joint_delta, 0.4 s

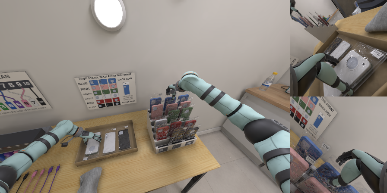R joints 73 38 -48 77 76 -78 52, 641 -95 313, 10 6 -99, 94 33 12, 46, tips 13 10 104, 20 69 106, 5 69 106. L joints 23 57 -26 65 126 -79 -64, 439 413 30, 0 -2 -100, -33 94 -2, 79, tips 13 6 105, 18 -85 105, 3 -85 105. Torso joints 327. Base. Head 6 32. Camera 111 11 675, 82 9 -57, 11 -99 0

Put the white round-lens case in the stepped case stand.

R559505515480563440514503t500498500i500500500m500500500 L503497500493502497497485t500494501i500504501m500502500 B500500500 E500501
